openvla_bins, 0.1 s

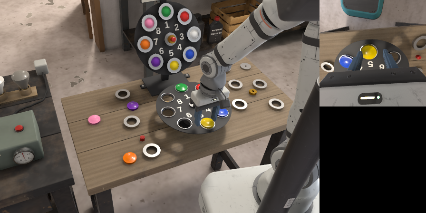R 151 42 1049, -2 73 68, -92 26 -31, 52. Camera 847, 2 -73 -68

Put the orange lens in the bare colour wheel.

113 134 121 128 128 128 121
